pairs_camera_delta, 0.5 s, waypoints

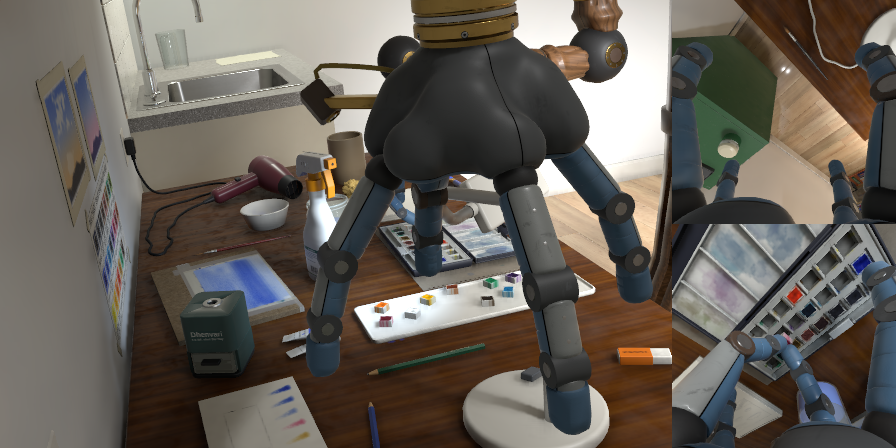R 147 -16 1379, 13 93 34, -97 18 -14, 0, tips 0 -9 177, 116 0 177, 0 8 177, -117 0 177. L 98 60 498, 13 93 34, -22 -31 93, 195, tips 0 110 179, 110 0 179, 0 -110 179, -110 0 179. Base. Camera 526, -12 -93 -34

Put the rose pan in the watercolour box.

R: position x=+2 y=+11 z=+7 rotation rx=+0.2 ry=-0.7 rz=+0.1 thumb thumb_x=+0 thumb_y=+9 thumb_z=-6 index index_x=+1 index_y=+0 index_z=+0 middle middle_x=+0 middle_y=-14 middle_z=-9 ring ring_x=-1 ring_y=+0 ring_z=+0 | L: position x=+0 y=+1 z=+0 | base forward=+0 left=+0 turn_left=+0.0
